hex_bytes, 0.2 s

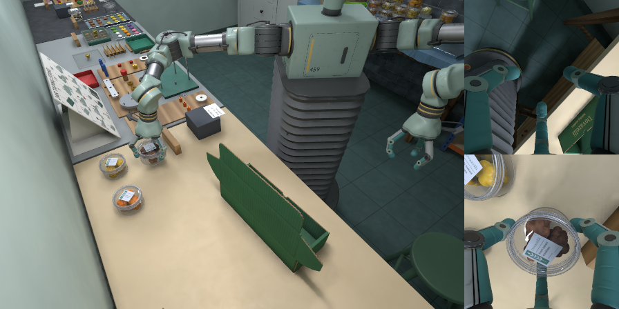R -321 737 740, -16 98 -10, 85 19 50, 84, tips 0 -49 147, 44 26 147, -43 25 147. L 535 640 600, -4 98 -19, 14 -19 -97, 70, tips 0 43 145, 37 -21 145, -37 -21 145. Base. Camera 805, -1 72 70, 100 2 0

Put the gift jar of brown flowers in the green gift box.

7B77D06478037F97E384580080B7F17F17F37F2800800800800800800800800800819800800800800800800800800800800800800
